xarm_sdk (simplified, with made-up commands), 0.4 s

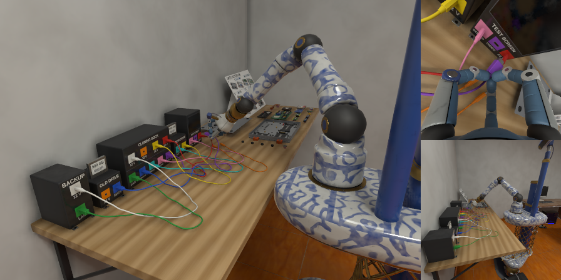R 622 -283 63, 73 -13 -67, 9 -96 28, 5, tips 0 -11 134, 9 5 132, -7 6 133. Base. Camera 41 841 494, 43 -83 -34, -89 -45 -4
arm.set_servo_cartesian([622.1, -282.5, 63.1, 157.3, -43.6, 21.2])
arm.set_gripper_position(28)
arm.move_thumb(0.0, -11.3, 133.5)
arm.move_index(8.9, 5.5, 132.2)
arm.move_middle(-7.4, 5.6, 133.3)
base.move(0.0, 0.0, 0.0)

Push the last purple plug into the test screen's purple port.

arm.set_servo_cartesian([640.7, -271.9, 44.9, 154.6, -46.7, 36.1])
arm.set_gripper_position(13)
arm.move_thumb(0.0, -10.1, 132.9)
arm.move_index(8.5, 5.1, 131.7)
arm.move_middle(-5.9, 3.9, 132.0)
